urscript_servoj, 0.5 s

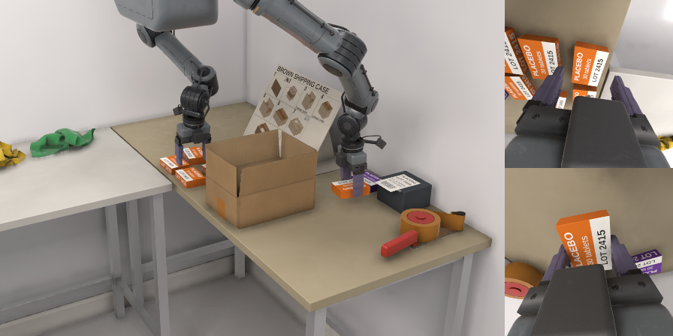R joints 52 29 -97 62 -48 -19 -50, 467 -242 69, 6 -1 -100, 21 98 0, 65. L joints 21 34 -89 104 -62 -66 52, 139 150 90, 1 14 -99, -100 7 0, 80. Torso joints 736. Base. Camera -787 -1671 972, 49 77 -41, 85 -53 1
servoj([0.8999, 0.5133, -1.6929, 1.0816, -0.8363, -0.3308, -0.8786]) # right
rq_move(79) # right
servoj([0.3664, 0.6016, -1.5573, 1.8191, -1.0815, -1.1605, 0.9054]) # left
rq_move(38) # left
set_torso([0.736])
set_base([0.000, 0.000, 0.0000])

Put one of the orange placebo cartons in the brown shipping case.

servoj([0.9240, 0.6557, -1.5936, 1.3451, -0.9297, -0.4045, -0.5348]) # right
rq_move(82) # right
servoj([0.3659, 0.6007, -1.5566, 1.8185, -1.0835, -1.1611, 0.9067]) # left
